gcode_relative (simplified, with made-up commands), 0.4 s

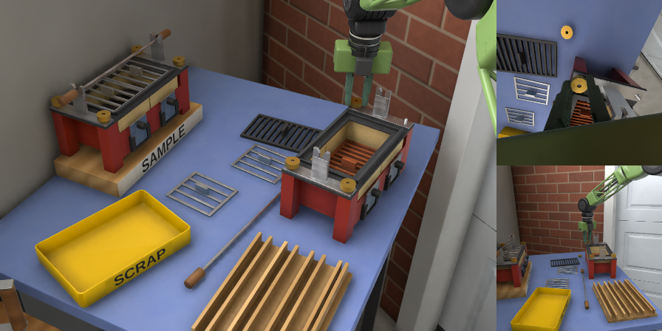R 1017 -197 125, 0 0 -100, -41 -91 0, 25. Base. Camera 65 416 797, 74 -29 -60, -35 -94 1

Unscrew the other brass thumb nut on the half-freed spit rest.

G91 G1 X0.0 Y0.0 Z0.0 A0.0 B0.0 C0.0 S39.5
